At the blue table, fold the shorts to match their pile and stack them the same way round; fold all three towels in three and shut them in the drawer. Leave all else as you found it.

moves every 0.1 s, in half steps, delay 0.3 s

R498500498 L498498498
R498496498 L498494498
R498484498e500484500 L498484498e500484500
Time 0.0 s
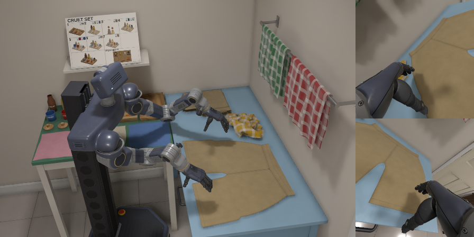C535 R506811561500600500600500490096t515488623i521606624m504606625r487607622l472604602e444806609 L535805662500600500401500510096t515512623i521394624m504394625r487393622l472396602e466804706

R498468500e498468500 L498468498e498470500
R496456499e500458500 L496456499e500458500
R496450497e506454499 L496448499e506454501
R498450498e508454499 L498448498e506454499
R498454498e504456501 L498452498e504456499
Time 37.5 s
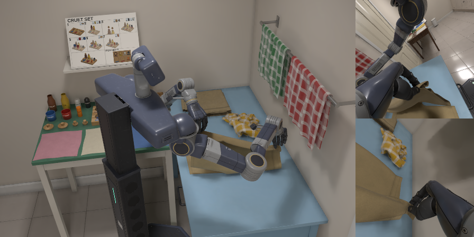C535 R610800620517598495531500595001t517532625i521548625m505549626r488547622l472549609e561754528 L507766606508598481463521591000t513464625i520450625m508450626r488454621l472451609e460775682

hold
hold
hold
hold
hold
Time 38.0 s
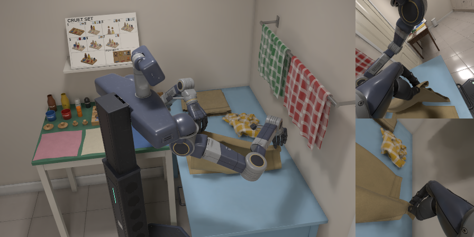C535 R610800620517598495531500595001t517532625i521548625m505549626r488547622l472549609e561754528 L507766606508598481463521591000t513464625i520450625m508450626r488454621l472451609e460775682

hold
hold
hold
hold
hold
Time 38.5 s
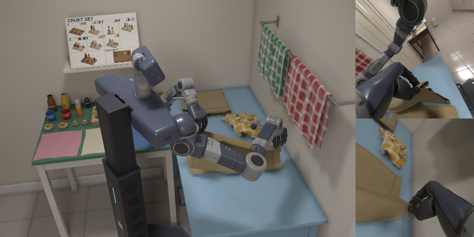C535 R610800620517598495531500595001t517532625i521548625m505549626r488547622l472549609e561754528 L507766606508598481463521591000t513464625i520450625m508450626r488454621l472451609e460775682

R497500508 L494504513498500500500
R496502515 L491512529
R494504525500500498500 L487520545496498497500
R495506530499500496500e506494527 L485526554494498497500
R493508529e506494527 L483528556494498497500
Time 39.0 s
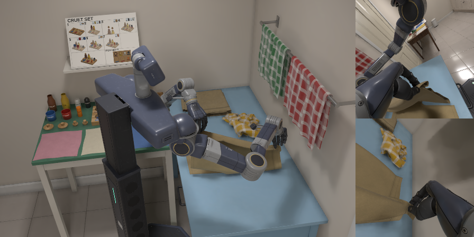C535 R609801621517598495531500595001t517532625i521548625m505549626r488547622l472549609e561754529 L507767608508598480463521590000t513464625i520450625m508450626r488454621l472451609e459776682

R494510527e504500527 L485530556494496497500
R496514526501500496500 L485532556492496497500
R497514522 L485532554490498496500
R495514521498500498500 L486532552492498497500
R497516522 L488534553494496497500
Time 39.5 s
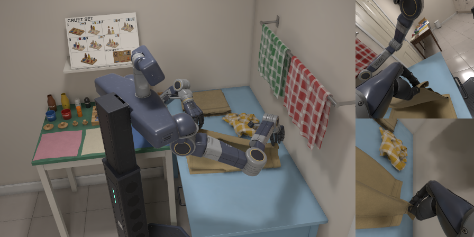C535 R609804630519598494531500595001t517532625i521548625m505549626r488547622l472549609e562753536 L503776625512596474461529587000t513464625i520450625m508450626r488454621l472451609e438789676

R496518524500500498500 L488536553496494497500
R497518522501498496500 L488538553496494497500
R497518520 L488540549494494497500
R497518520 L489542545492496497500e469506481
R497518518500500498500 L489546543492496497500e467500493
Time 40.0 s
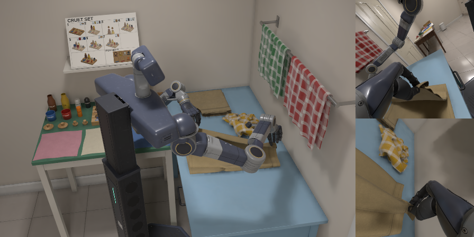C535 R608808636521598493530500595001t517532625i521548625m505549626r488547622l472549609e562755541 L501785638516593468459536584000t513464625i520450625m508450626r488454621l472451609e429795668

R496520515 L489548543495496495500e476504488
R496520514498498498500 L490550541493496495500
R498520514 L490552537492496497500
R498522512500500498500 L493554533494498497500
R498522512501500496500 L493554531496498497500
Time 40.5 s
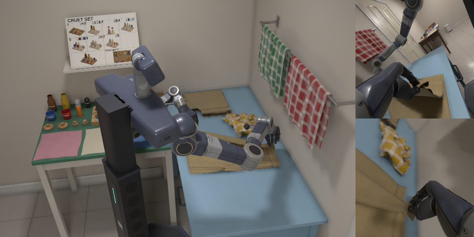C535 R607814641522597493530500595001t517532625i521548625m505549626r488547622l472549609e561757547 L499798650521590462457544579000t513464625i520450625m508450626r487453621l472451609e421797661

R498522510 L493554529496496497500
R498522510 L494556527496496497500
R499524508e497502520 L494558525496496497500
R499524508498500498500 L494558523496496497500
R499518506 L496546515
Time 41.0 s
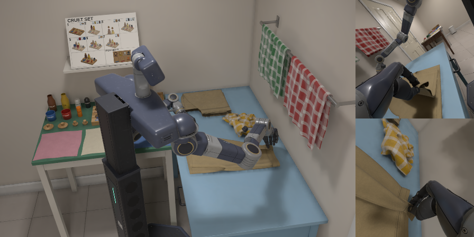C535 R607821645524597493529500596001t517532625i521548625m505549626r488547622l472549609e560759551 L498813659525587457457550575000t513464625i520450625m508450626r487453621l472451609e420799656

R500514502500500498500 L496532510498498500500
L497514504
L498502502
hold
hold
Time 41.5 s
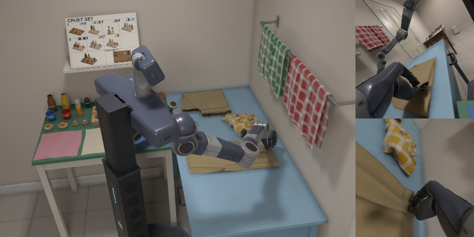C535 R606826648525597492529500596001t517532625i521548625m505549626r488547622l472549609e559760555 L497826664528584454456554572000t513464625i520450625m508450626r487453622l472451609e421799656

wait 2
Rt502539482i498479489 L498496500504500503500t507462481m497511494r501504498l500499500
Rt501528489i499491495m499498497r499508501l498507501 L498496502506502503500t505474489i500507496m496503497r500496500l499493501
Rt498502498i501512501m499517500r499519501l497518502 L498494502507502505500t502501499i501488501m496486500r499483501l498480502e494494515
Rt497483500i500527500m499527500r500529500l500529500 L498494502507500505500t502521501i501476501m496474500r499473501l499473501
Rt497476501m500523500r500521500 L497494504507500505500t502526501i499476500m498477500r500475499l502475498
R498498498t498479501i500520499m500515500r501510499 L500496502507502505500t501521500i499480499m499485499r502485498
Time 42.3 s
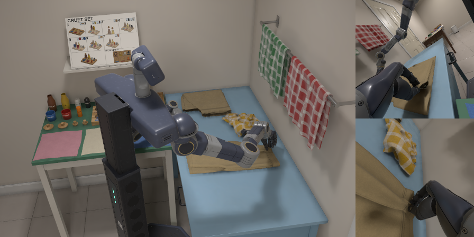C535 R606826648525597493529500596002t518533625i521550625m505549626r487549622l472550610e559761555 L497826664527586456457552574000t513464625i521450625m508449626r487451622l472449610e421799657

Rt500492500i500508500m500507500r501506499l501506499 L500496502508502503500t500507499i500491499m500494499r501493499
Rt500499500i500503500m500503500 L500494502508502503500
L500494502508500503500t500499500r500499500
L500496502506500503500
Rt500501500 L500496502506502503500
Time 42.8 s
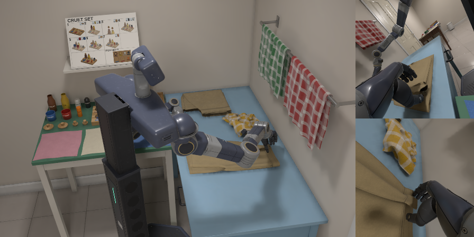C535 R607826647525597492529500596051t515513625i521580625m504578626r487576622l472580610e559761555 L497825666522589461455545578050t515487624i521421625m504422625r488421621l472419609e420798659

L500496502506502503500
L498498500504500503500
hold
hold
hold
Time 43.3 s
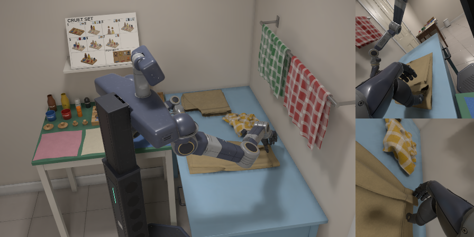C535 R607826647525597492529500596050t515514625i521580625m504579626r488580622l472581609e559761555 L497824667519592467455538581050t515486624i521420625m504421625r487420621l472418609e420797661

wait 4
L501498496
hold
hold
hold
R499478494504500501500 L500482500508500503500
R498458490508500501500 L502466498513500508500
R492448485512500504500 L509458497519500511500
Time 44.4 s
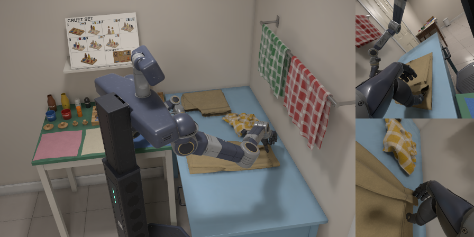C535 R607826647525597492529500596050t515514625i521580625m504579626r488580622l472581609e559761555 L497824666519593467455538581050t515486624i521420625m504421625r487420621l472418609e420797661

R486450486515500504500 L517460497522500512500
R480470489520498503500 L524474492524500514500
R467492491522498503500e487526453 L531490485522498514500
R451500490524498504500e482532449 L541498472522496514500
R435500490524498502500 L547500461522496514500
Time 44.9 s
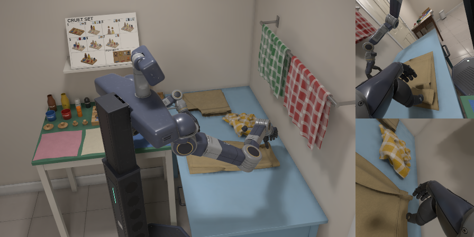C535 R605816645523597501529492595050t515514625i521580625m504579626r488580622l472581609e560760547 L499816667511597480452523585050t515486624i521420625m504421625r488420621l472418609e421795666

R418500491524498502500 L554498450522496512500
R410500492524498504500 L559498444522496512500e562476532
R422500496520498503500 L550500451519496509500
R443500499512498502500 L536500463511498506500
R470500499506498501500 L519500481
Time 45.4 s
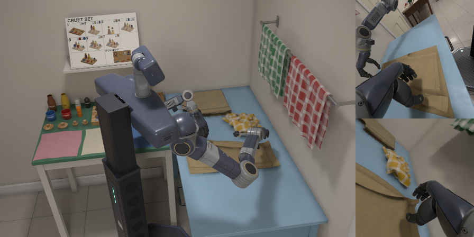C535 R590815644521595523528472592050t515514625i521580625m504579626r488580622l472581609e553772533 L511815659498600502448498586050t515486624i521420625m504421625r488420621l472418609e431791673

L505498495502500498500
L498498500
hold
hold
R498498500
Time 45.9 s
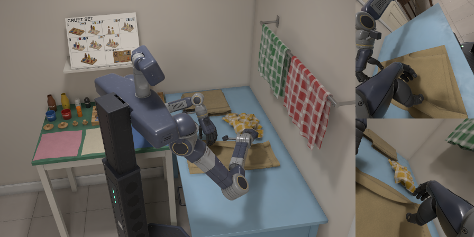C535 R578815644519592534527462589050t515514625i521580625m504579626r488580622l472581609e544781527 L519815651493599512447486584050t515486624i521420625m504421625r488420621l472418609e441787677

L504506501502500502500
L512516502507502505500
L520524503515504508500
L525532506520504513500
L523532510522504514500
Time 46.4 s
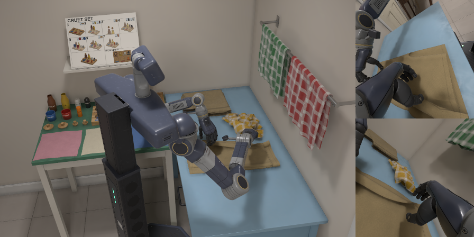C535 R578815644519592533527462589050t515514625i521580625m504579626r488580622l472581609e544780527 L520816652492599513448485584050t515486624i521420625m504421625r488420621l472418609e441787677

L512528512520506511500
L501524520515504506500
L495520534
L491514543
L491506543
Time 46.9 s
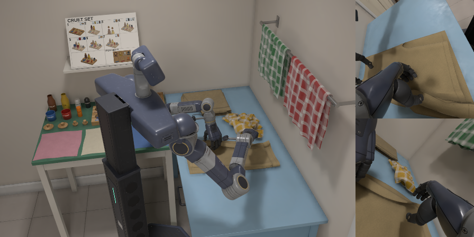C535 R578815644519592533527462589050t515514625i521580625m504579626r488580622l472581609e544780527 L525824655482593531455464582050t515486624i521420625m504421625r488420621l472418609e452782679

L492500541
L492498541e492488515
L489498543
L489498545
L489500545
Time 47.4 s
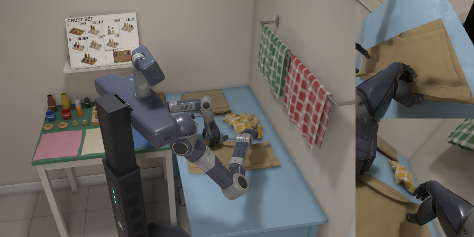C535 R578815644519592533527462589050t515514625i521580625m504579626r488580622l472581609e544780527 L523827667482593532455463581050t515486624i521420625m504421625r488420621l472418609e449782681

L491498543
L491498543
L489498543
L489498543
L492498541498500500500
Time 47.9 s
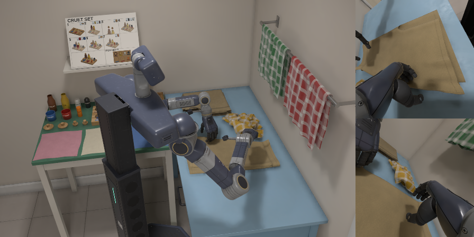C535 R578815644519592533527462589050t515514625i521580625m504579626r488580622l472581609e544780527 L521827680482593533455463581050t515486624i521420625m504421625r488420621l472418609e446779685

L492490541494500497500
L492478541493500495500
L493470531491500495500
L494468515489498494500
L491466503489496492500
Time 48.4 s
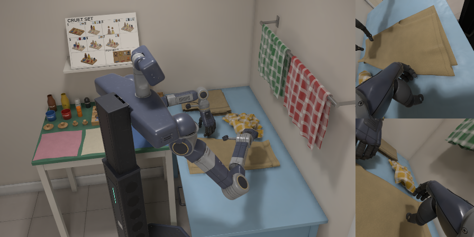C535 R578815644519592533527462589050t515514625i521580625m504579626r488580622l472581609e544780527 L519826691483594530454466582050t515486624i521420625m504421625r488420621l472418609e444777686

L488462496489496492500e485494508
L485458494489496494500
L483454491489496494500
L483458489489496494500
L485468490493498495500
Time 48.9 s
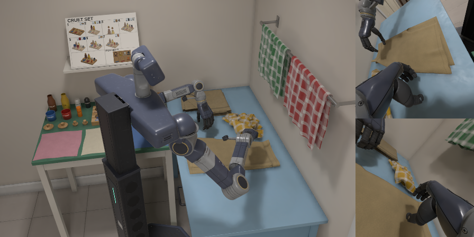C535 R578815644519592533527462589050t515514625i521580625m504579626r488580622l472581609e544780527 L517815694489598518450479584050t515486624i521420625m504421625r488420621l472418609e440775689

L489480490496498497500
hold
R498500498 L498498498498500500500
hold
hold
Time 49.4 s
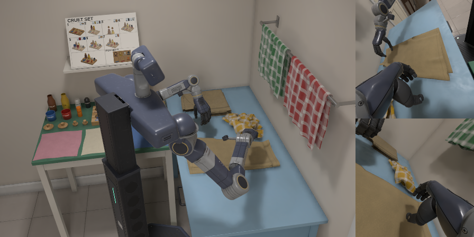C535 R578815644519592533527462589050t515514625i521580625m504579626r488580622l472581609e544780527 L514808691493599512447486584050t515486624i521420625m504421625r488420621l472418609e437776689

B500502496
B500507485
B501515469
B501522454
B502527443
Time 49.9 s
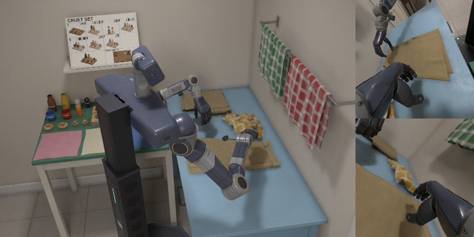C535 R578815643519592533528462588050t515514625i521580625m504579626r488580622l472581609e544781527 L515808691493599512448486584050t515486624i521420625m504421625r488420621l472418609e438776689

B502530435
B502532432
B502531434
B502528440
B502524449
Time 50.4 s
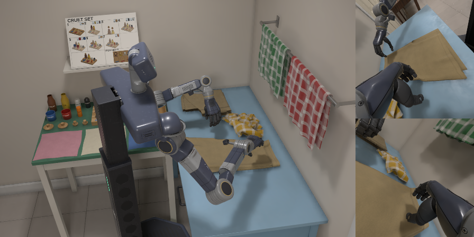C535 R582815627526592528545462581050t515514625i521580625m504579626r488580622l472581609e527781521 L530808687495599513466487593050t515486624i521420625m504421625r488420621l472418609e453776699

B501518462
B501510478
hold
hold
hold
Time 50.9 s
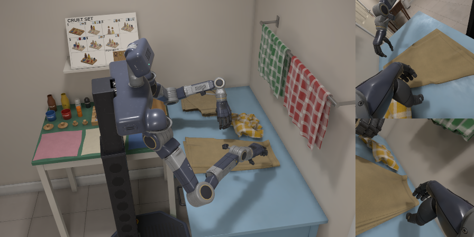C535 R584815611531592523560463571050t515514625i521580625m504579626r488580622l472581609e507781517 L544808680498599513485487598050t515486624i521420625m504421625r488420621l472418609e472776708

hold
hold
R502498502500502502500t500498500i500502500m500502500r500502500l500502500 L509500497498492500500t500502500i500498500m500498500r500498500l500498500
R506498503499504506500 L522502491496484499500
R510496504498506510500 L535502485496476499500i500499500
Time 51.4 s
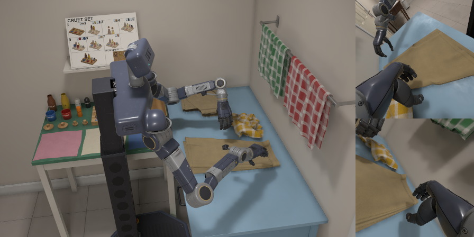C535 R584815610531592523560462571050t515514625i521580625m504579626r488580622l472581609e506781517 L544808679498599513485486598050t515486624i521420625m504421625r488420621l472418609e473776708

R512496504498508510500 L541504482494468499500
R511496506498510510500 L545504483494466499500
R511496506498510512500 L545502483494466499500
R511494506498508512500 L545502483494466499500
R512494504498508512500 L543504482492466499500
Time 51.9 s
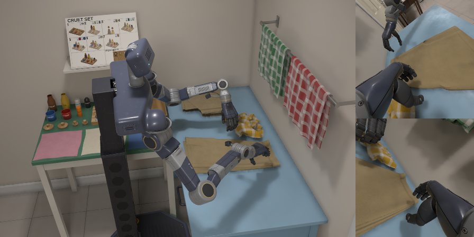C535 R586815612525595520566468568054t515513625i521581625m504581626r488582622l472583609e509780520 L553809676496600508465491593054t515487624i521419625m504419625r487418621l472416609e476776706

R514496504500508512500 L543504482492466497500
R513496506498508512500 L543502482494466497500
R511494506498510510500 L543502482494468499500
R511496506498510510500 L543504482494468499500e518496489
R512496504498508512500 L545504483494466499500e518496489
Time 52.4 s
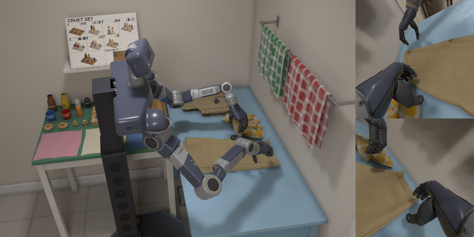C535 R590814613515597518575477562054t515513625i521581625m504581626r488582622l472583609e515777524 L566810671495600500436496577054t515487624i521419625m504419625r487418621l472416609e480777701

R511496506498508512500 L543504482494466499500e519498485
R513496506498508510500 L543502482494466497500e519498483
R511496506498508512500 L543502482494466497500
R512496504498508512500 L543504482494466497500
R511494506500508510500 L543502482494468499500
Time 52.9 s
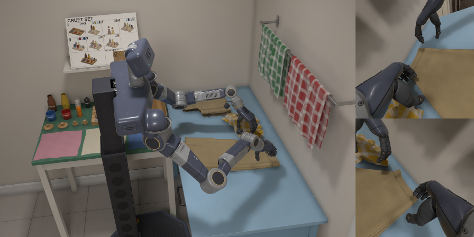C535 R593813615506599515582487556054t515513625i521581625m504581626r488582622l472583609e521773529 L578812666495600492415500553054t515487624i521419625m504419625r487418621l472416609e485777698

R509494505499508508500 L532502487494476499500
R504496503499506506500 L520502491496482497500
R500498500 L509500495
hold
R498498500
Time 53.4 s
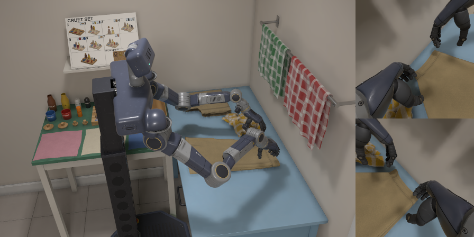C535 R596813616497599514587496550054t515513625i521581625m504581626r488582622l472583609e526769534 L590813662499599486404503528054t515487624i521419625m504419625r487418621l472416609e490776693

L496498499500500500500
hold
R500500500 L500500498
R511506508 L513506494
R522512516 L526512490
R531522519 L535524485
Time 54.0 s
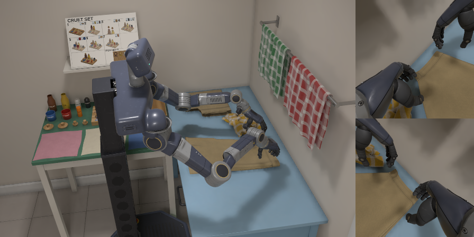C535 R596813616496599514587496549054t515513625i521581625m504581626r488582622l472583609e526769535 L591813661500599485403504525054t515487624i521419625m504419625r487418621l472416609e490776692

R535530522 L539530484
R527536518 L532536487
R518540513 L522538491
R507544505 L509544493
R500546502 L502544498
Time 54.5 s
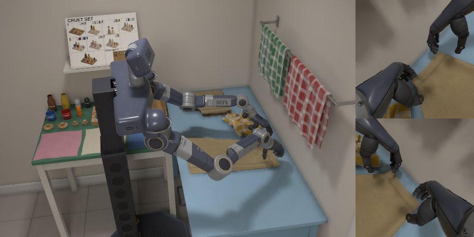C535 R604819621496599514587497549054t515513625i521581625m504581626r488582622l472583609e529767543 L599819658499599485403503525054t515487624i521419625m504419625r487418621l472416609e497773687

R498538500 L498538500
R498526498e500500510 L496528499
R496514499e503498507 L496514499
hold
hold
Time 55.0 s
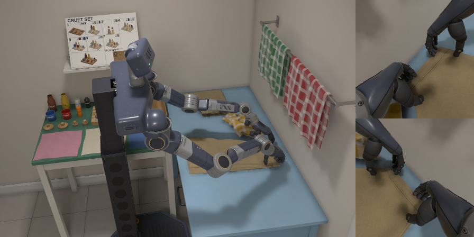C535 R606830622496599514587497549054t515513625i521581625m504581626r488582622l472583609e528770549 L602830657500599485403504525054t515487624i521419625m504419625r487418621l472416609e500773681

L496504499
Rt501504500i500496500m500495500r500496500l501496500 Lt500496500i500504500m500503501r500504500l500506500
R494504499t501505500i500495500r500495500 L492504499t500495500i500505500m500504500r500505500
R492504499i500495500m500494500r500495500l500496500 L490504498t500495500i500505500m500505500r500505500l500506500
R490504496t500505500i500495500m500494500r500495500l500496500 L490504498t500495500i500505500m500505500r500505500l500506500
R490504498t500505500i500495500m500494500r500495500l500496500 L490504498t500496500i500505500m500505500r500505500l500506500
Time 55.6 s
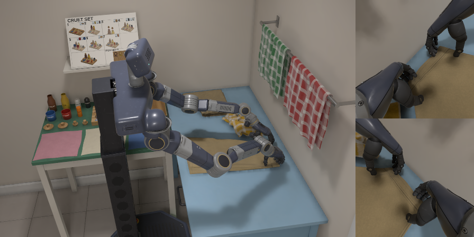C535 R606831622496599514587496549051t515513625i521580626m504578626r488580622l473581609e528769550 L602831657500599486403504525051t515487624i521421625m504420625r488420621l472420609e500773680

R490504498t500505500i500494500m500494500r500495500l500496500 L490504498t501496500i500505500m500505500r500505500l500506500
R490504498t501505500i500494500m500494500r500495500l500496500 L490504498t501495500i500505500m500505500r500505500l500506500
R490504496t501505500i500494500m500494500r500495500l500496500 L490504498t501495500i500505500m500504500r500505500l500505500
R490504496t501505500i500494500m500494500r500495500l500495500 L490504500t500495500i500505500m500504500r500505500l500505500
R490504496t500506500i500494500m500493500r500495500l500495500 L488506500t500495500i500505500m500504500r500505500l500505500
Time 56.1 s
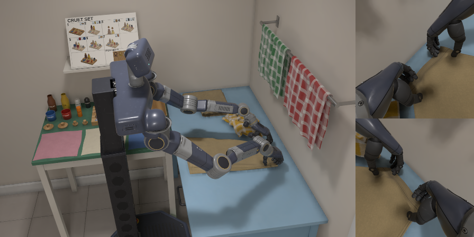C535 R605831622497599514587496549037t514519625i521572626m504571626r488572622l472575609e528770548 L601831656501599486403504525039t514482624i521428625m504427625r488428622l472429609e499774681

R490504498t500506499i500493499m500493499r500495500l500495500 L488506500t500494500i500506500m500504500r500505500l500505500
R490504498t500507500i500493500m500493499r500494500l500495500 L490504500t501494500i500506500m500504501r500505500l500505500
R490504496t500506500i500494500m500493499r500494500l500495500 L490506498t501494500i500506500m500504501r500505500l500505500
R490504496t500506500i500494500m500494500r500494500l500494500 L488506500t501494500i500507500m500505500r500505500l500505500
R490504496t500507499i500492499m500494499r500494499l500494500 L488506500t500494500i500507500m500506500r500506500l501505500
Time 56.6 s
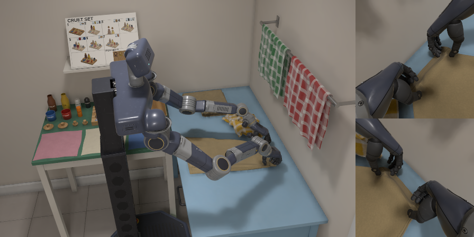C535 R603831622497599514587496549023t515525625i521563626m504563626r488564622l472567609e527771547 L599831656501599485403504525027t514475625i521435626m504432625r488435622l472437609e497776682

R491506495t500508499i500492499m500493499r500494499l500494500 L488506500t500493499i499508499m500506499r500506500l501505500
R491506495i500492499m500493499r500494500l500494500 L488506500t500492499i499509499m500506500r500506500l500505500e499498506
R491506495t500502500i500492499m500496500r500495500l500494500 L490506502i500509499m500506500r500506499l500505500
R491506495t500503500m500497499r500494500l501493500 L490506502t500493500i500509499r500506499l500505500
Rt501518495i499489496m501493497r500493499l501494500 Lt500497499m500502499r500506500l500503500
